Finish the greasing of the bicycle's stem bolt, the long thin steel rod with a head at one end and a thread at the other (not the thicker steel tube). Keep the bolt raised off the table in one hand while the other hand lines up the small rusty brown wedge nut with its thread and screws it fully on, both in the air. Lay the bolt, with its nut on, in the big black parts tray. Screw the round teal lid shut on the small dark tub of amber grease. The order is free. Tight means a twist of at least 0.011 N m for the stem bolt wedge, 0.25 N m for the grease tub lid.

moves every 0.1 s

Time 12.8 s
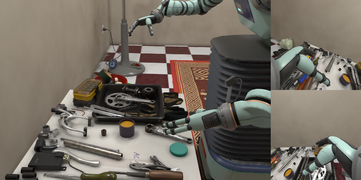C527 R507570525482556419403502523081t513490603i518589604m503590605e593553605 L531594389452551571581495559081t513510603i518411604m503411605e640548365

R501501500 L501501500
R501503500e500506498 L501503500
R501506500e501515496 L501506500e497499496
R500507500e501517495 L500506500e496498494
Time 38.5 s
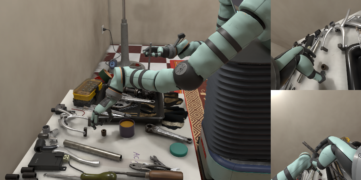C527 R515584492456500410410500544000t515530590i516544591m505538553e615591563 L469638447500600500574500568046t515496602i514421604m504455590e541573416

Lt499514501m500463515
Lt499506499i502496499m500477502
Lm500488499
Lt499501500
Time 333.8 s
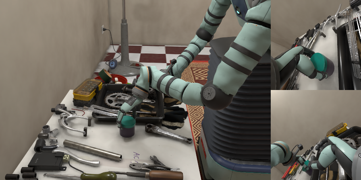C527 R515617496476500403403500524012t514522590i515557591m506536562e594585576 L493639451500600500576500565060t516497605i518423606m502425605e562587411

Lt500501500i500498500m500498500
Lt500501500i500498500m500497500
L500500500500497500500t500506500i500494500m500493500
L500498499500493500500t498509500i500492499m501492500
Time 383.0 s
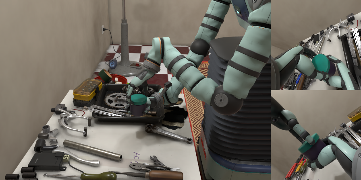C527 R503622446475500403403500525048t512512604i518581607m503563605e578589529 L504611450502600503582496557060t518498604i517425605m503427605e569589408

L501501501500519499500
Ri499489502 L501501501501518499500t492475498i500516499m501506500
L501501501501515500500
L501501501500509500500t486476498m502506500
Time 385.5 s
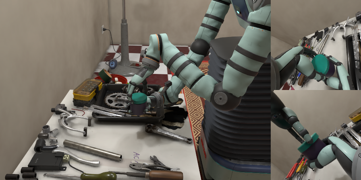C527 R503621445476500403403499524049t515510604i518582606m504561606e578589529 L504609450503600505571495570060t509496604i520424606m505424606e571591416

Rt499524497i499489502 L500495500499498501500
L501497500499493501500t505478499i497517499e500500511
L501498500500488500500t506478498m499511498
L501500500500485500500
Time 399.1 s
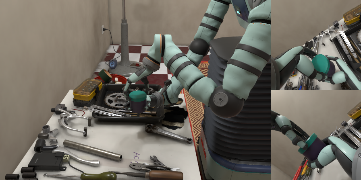C527 R503618445475489404403504524049t512511604i517584606m504562606e577589529 L503607450506600504593493535060t513498605i518426605m503426605e564584398

hold
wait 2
Rt505523497 L501501500
L501501500500500499500
hold
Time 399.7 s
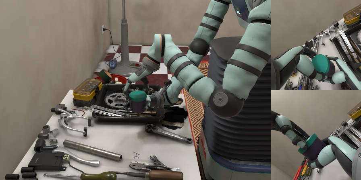C527 R503618445475489404403504524049t512511604i517584606m504562606e577589529 L503607450507600504593492535060t513498605i518426605m503426605e564584398

hold
hold
L502501500
hold
Ri499488502m500492496
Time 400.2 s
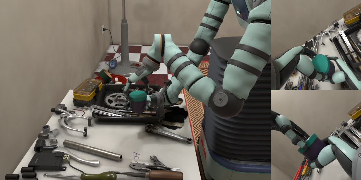C527 R503618445475489404403504524049t513511604i517583606m504562606e577589529 L503607450507600504593492535060t513498605i518425605m503426605e564584398

L502502500
Ri500489502
hold
L502502501
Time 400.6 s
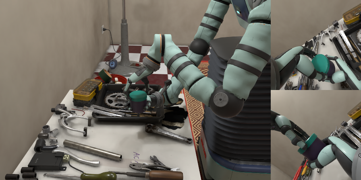C527 R503618445475489404403504524049t512510604i517583606m503561605e577589529 L503607450507600504593492535060t513498605i518425605m503426605e565584398

hold
hold
hold
hold
L502501500
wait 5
L502502501
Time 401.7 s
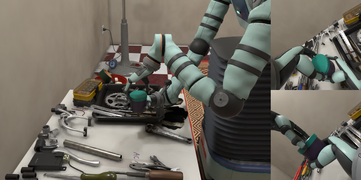C527 R503618445475489404403503524049t512510604i517583606m503561605e577589529 L504607450507600504593492535060t513497605i518425605m503425605e565585398

hold
hold
L502501500500497500500
L502501500500494500500
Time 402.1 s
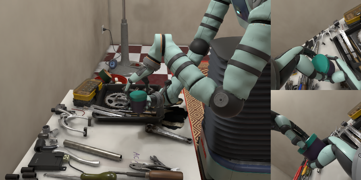C527 R503618445475489404403503524049t512510604i517583606m503561605e577589529 L504607450506600504592492538060t513497604i519425605m504425605e565585399

L501502500500493500500
L501502500499493500500
hold
L502501500500498500500
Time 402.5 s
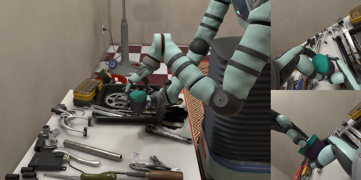C527 R503618445475489404403503524049t513510604i517582606m503561605e576589529 L504607450506600504589493544060t513497605i519425605m504425605e566587403

hold
L501501501
hold
hold
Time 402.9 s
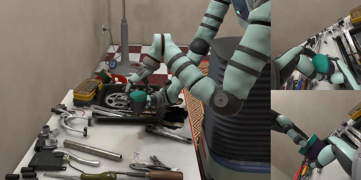C527 R503618445475489404403504524049t513510604i517582606m503561605e577589529 L504607450506600504589493545060t513497605i519425605m504425605e567587403

L501501501
L501502501
L501503501
L501504500
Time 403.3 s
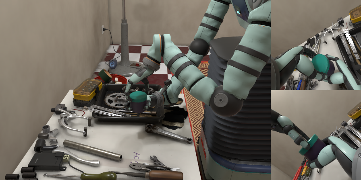C527 R503618445475489404403504525049t513510604i517582606m503561605e577589529 L504608450506600504589493545060t513497605i518425605m503425605e567587403

L501504500
L501503501
L501503501
L501503501e497498496
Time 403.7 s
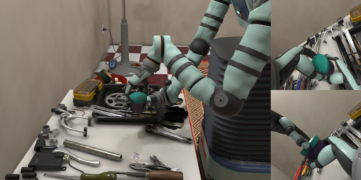C527 R503618445475489404403504524049t513510604i517583606m503561605e577589529 L504609450506600504589493545060t513497605i518425605m503425605e567587403

L502503500
hold
L501502500
hold
hold
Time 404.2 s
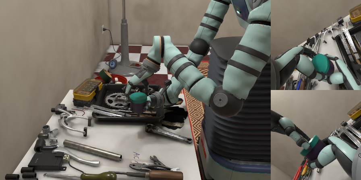C527 R503618445475489404403504524049t513510604i517583606m503561605e577589529 L504609450506600504589493545060t513497605i518425605m503425605e566586402

L501502500500506500500
Ri499490502m501493498 L501502500500512500500
L501502500500515500500
L501502500501518500500
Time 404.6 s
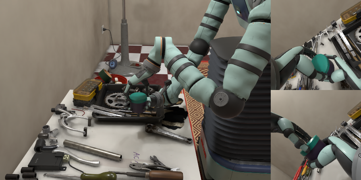C527 R503618445475489404403504525049t513511604i516583606m504562605e577589529 L504609450507600503596493528060t514497605i518425605m503425605e564583396

Rt503524497i499488502 L501502501501519500500
L501502501501518500500e491484476
L502502500501518500500
L502501500501517499500
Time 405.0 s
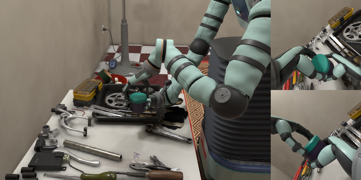C527 R503618445475489404403504525047t512511604i516580607m504562605e577589529 L504609450507600502600493501060t514497605i518425605m503425605e561577386

L501501500501511499500
hold
L502502500500501500500
hold
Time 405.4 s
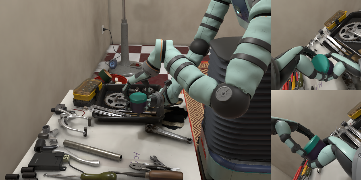C527 R503618445475489404403504525047t512511604i516580607m504562605e577589529 L504609450507600502600493495060t514497605i518425605m503425605e560575383

hold
L501501501t500482500i500513500m500507500
L501500501t500494500i500504500m500502500
Lt500501500i500499500m500499500
L502500500t500501500i500499500m500499500
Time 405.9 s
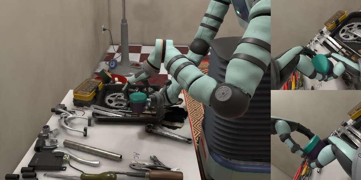C527 R503618445475489404403504525047t512512604i516581607m504562606e577589529 L504609450507600502600493495063t514498604i518422605m503423605e560575383

L502500501499501502500t500502500i500499500m500499500
L502499501497499504500t500502500i500499500m500498500
Ri501490502m500491497 L502499501497488503500t500505500i500495500m500495500
L501500501498476502500t499506500i500494501m501492500
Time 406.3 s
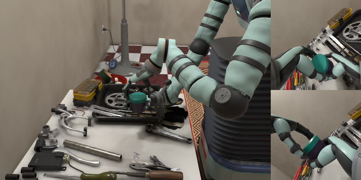C527 R503618445475489404403504525048t513512604i517582606m504562606e577589529 L504609450504600499600496507071t514502605i518418605m503419605e561577386

L500500501499467501500i500494500m501493500
L500500501498461501500i500499500m500497500
Rt503522497i500488502m500492497 L501500500497459501500e520525566
L501501500498459501500m500502500
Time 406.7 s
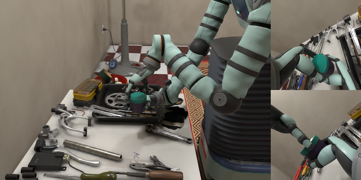C527 R503618445475489404403504524049t513511604i518584606m503562605e577589529 L504609450503600500580497560077t513506604i518418606m503415605e568589409

Ri499489502 L501501501498464501500
L502501501497471500500
L502500500498483500500i500497498
L501500500499494501500i499496498
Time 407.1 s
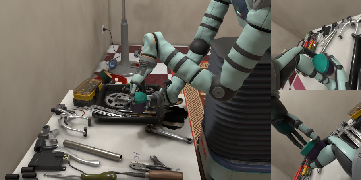C527 R503618445475489404403504524049t513511604i517584606m503562605e577589529 L504609450504600500554498584076t513506604i518418606m504416605e573591430

Li499496497
Li499495497
Li500498498
Li501500500
hold
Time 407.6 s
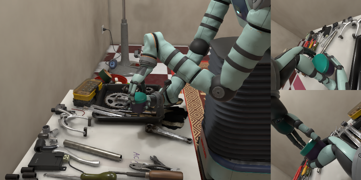C527 R503618445475489404403504524049t513511604i517584606m503562605e577589529 L504609450503600499554499584078t513506604i518415604m504416605e573591430

L500501500501500499500i500501501
L499501499502499498500
Rt502524496
L500500500
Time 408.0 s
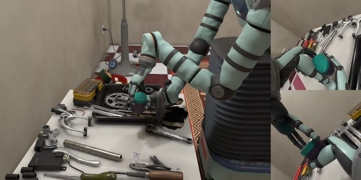C527 R503618445475489404403504524049t513511604i517584606m503562605e577589529 L504609450505600501553496585078t513506604i518415605m504416605e573591431

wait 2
Lt500497500i500503500m500503500
Lt500495500i500506500m500505500
Lt500495500m500505500
Lt500496500i500505500m500505500
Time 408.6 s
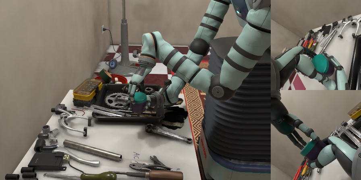C527 R503618445475489404403504524049t512511604i517583606m503562605e577589529 L504609450505600501553496585068t513501605i518421605m504420605e573591431

Lt500495500i500505500m500505500
Li500501500m500505500
Lt500495500m500501500
Lt500491501i500507501m500503500
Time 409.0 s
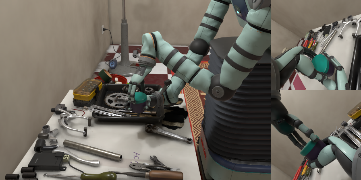C527 R503618445475489404403504524049t512511604i517583606m503562605e577589529 L503609450505600501553496585063t513498605i518422605m504423605e573591431

Lt500480499i500515500m500507499
Lt501472497i500521499m500511499
Li499520499
Lt501472497i499520499m500511499
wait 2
L500501500
L500502500500503500500e496500491
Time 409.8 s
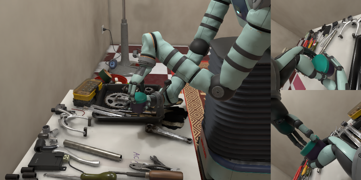C527 R503618445475489404403504524049t512511604i517584606m503562605e577589529 L503609450505600501553496585060t513496605i518424605m503424605e573590431

L501502500501515501500e492501470
L501501500502530501500
L501501500502542500500
L501501500502548500500e473475418
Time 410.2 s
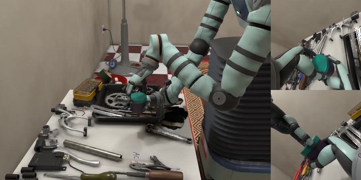C527 R503618445475489404403504524049t512512604i517584606m503562605e577589529 L503609450504600501582496557060t513497605i518424605m503425605e568589411

L501501499503551500500
L502501499503552499500
L502501500503552500500
L502501500504552500500
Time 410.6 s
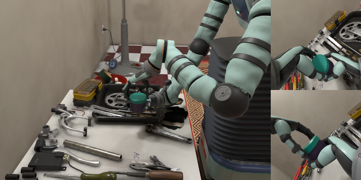C527 R503618445475489404403504524049t512512604i517584606m503562605e577589529 L504609450505600500599495483060t513497605i518424605m503425605e560572380

L501500499504552500500
L501501499504552499500
L501501499504551499500
L500500499504551500500
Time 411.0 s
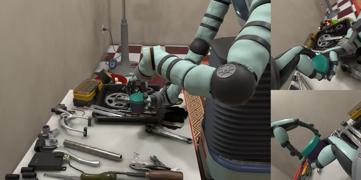C527 R503618445475489404403504525049t511511604i517584606m503562605e577589529 L504609450505600500558497418060t513496605i518424605m503424605e553555369

L500500499503551501500e480487508
Rt505522497i499489502m501492497 L500500500503551500500
L500500500503551500500
L500500500503552500500
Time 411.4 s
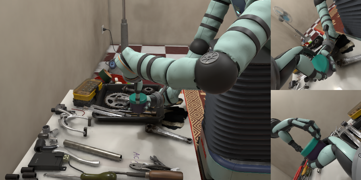C527 R503618445475489404403504525049t512511604i517584606m503562605e577589529 L504609449505600501485501401060t513496605i518424605m503425605e544552375

L500500501503552500500
L500500501503551500500
L501500501502551500500
L501500501502551501500
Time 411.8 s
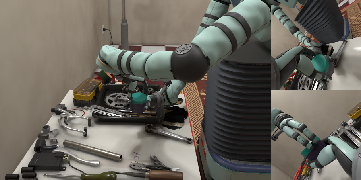C527 R503618445475489404403504525049t513511604i517584606m503561605e577589529 L504609449505600502419505441060t513497605i518425605m503425605e533552390

Rt502523497m501493498 L500500501502551501500
L500500500501551501500
L501500500501545501500
L501500501501537501500t497471496m502509499
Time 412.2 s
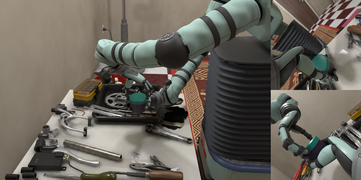C527 R503618445475489404403504525049t513511604i517583606m503562605e577589529 L504609450505600502401505510059t518497605i517425605m502426605e526549404

L500500501500522501500
L500500500t492471496
hold
L501500499500502500500t489471496m503508499
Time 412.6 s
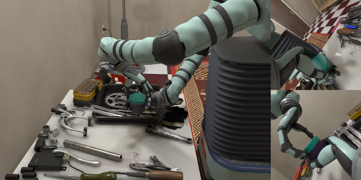C527 R503618445474489404404504526049t513511604i517583606m504562605e577589529 L503609450505600501404504528059t520497605i516425605m502426605e525549406

hold
L501500500t488471495
L501500500500506500500
L501500500500511500500t487471495
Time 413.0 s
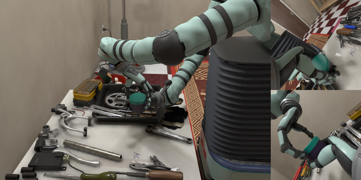C527 R503618445473489404404504526049t513511604i517583606m504562605e578589529 L503609450505600502405505531059t519497605i516425605m503426605e525549407

L501500500500513501500
L501500500500513501500t485471495m503508499e496492505
L501500500500509500500
Lt482471495i503520499
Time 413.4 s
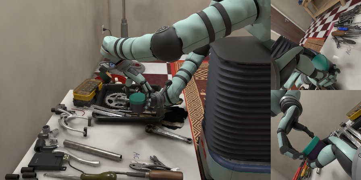C527 R503618445472489404404504527049t513511604i517583606m504562605e578589528 L503609450505600501410504543059t520497605i515425605m503426605e524547408

hold
hold
Rt501512499i500495501m500496499
Rt500499500i500501500m500499500
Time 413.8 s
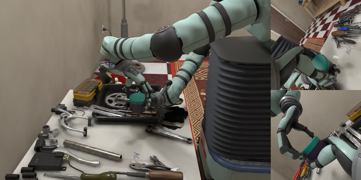C527 R503618445472489405404504527050t513510604i517583606m504563605e578589528 L503609450505600501410504543059t518497605i515425605m503425605e524547408

Rm500501500
Rt500499500i500501500m500502500 Lt485471495i503519499
Rm500503500 Lt496472496m501511499
Rt501500500m500503500 Lt502473497i500517499m500512499
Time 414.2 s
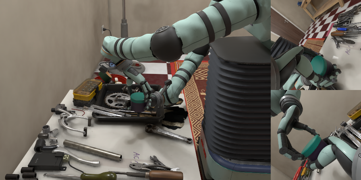C527 R503618445474489404403504525057t512506604i517586605m504565605e577589529 L503609450505600501411504545059t500496603i520426606m507423605e524547408

Rt501490501i500501500m500512500 Lt507473498m499512499
Rt501483499i500502499m500521500 Lt508473498m498512499
Rt501482497i501503499m500522500 Lt509473498
Rt501486495i501503499
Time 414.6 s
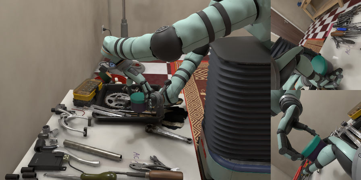C527 R503618445475489404403504524081t513489603i517587605m504586606e577589529 L504609450505600501411504545059t504496604i520426606m507423606e524547408

Rt501490496i501504499 Lt509472497i498517498m497512498
Rt500498499
Rt499504503i500501500 Lt508471497
Rt499506503i500499500
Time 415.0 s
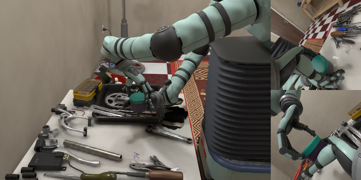C527 R503618445475489404403504524081t513486602i518590604m504589606e577589529 L504609450505600501411504546060t511497604i518426605m505424605e524547408

hold
hold
L500499500
Rt500501500i500503499
hold
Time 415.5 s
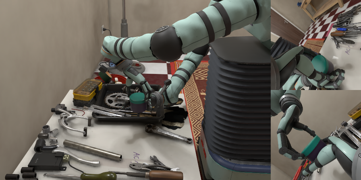C527 R503618445475489404403504524081t513490603i518588605m504589606e577589529 L503609450505600501411504546060t512497605i518426605m505424605e524547408

Ri500503499 Lt504470497i499517499
Ri500502499
R501500501i500501500 L501500500500497500500
R501500503i500499500 L501500500500483500500m499510500
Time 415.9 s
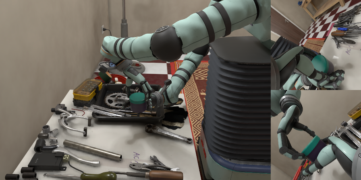C527 R503618446475489404403504524081t513490603i518589604m504589606e577589529 L503609450505600501409504541060t514497605i517425605m504425605e524547408

R502500507501500500500 L501500500499467500500
R504500512502500500500 L501500500498455500500
R505500515502500500500 L501500500497448500500
R506500517502500500500 L501500500497446499500
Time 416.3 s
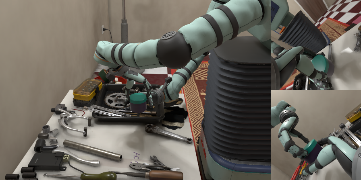C527 R504618451475492403403503524081t513490603i518589604m504589606e580591535 L503609450505600500404504472060t514497605i517425605m504424606e527548399

R506500518502500501500 L500500500498446499500
R506499518502500501500 L500500500498446500500
R506498519503500501500 L501500499498446500500
R506497520503500501500 L501500499498445500500
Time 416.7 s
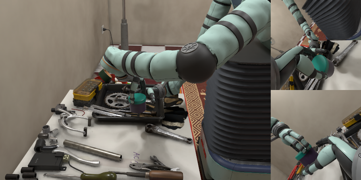C527 R506617459475497403403501525081t513490603i518589604m504589606e585592543 L503610450505600500456502410060t514497605i517425605m504424606e537550382

R506496521502500500500 L501499500498445500500
R507496521502500500500 L501500500498445500500
R506496518 L502500500498446500500
R504498513501500501500 L503500501498447500500
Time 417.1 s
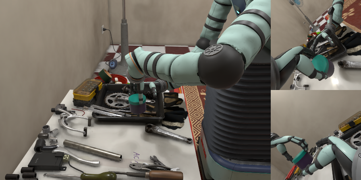C527 R509616468475499403403500525081t513490603i518589604m504589606e590592551 L503610449506600499536497407060t514497605i517425605m504424606e546547370

R503499509 L503499502499448500500
L502499502499448501500
R501500502500500500500 L500499501498447501500
L499499501498452501500t500471496m500510498
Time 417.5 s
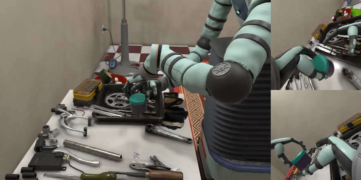C527 R509615469475500403403500525081t513490603i518589604m504589606e591592553 L503609450506600502591495460060t514497605i517425605m504424606e552557370

L500499501497461502500
L501499501498477502500
L501500500499492501500
hold
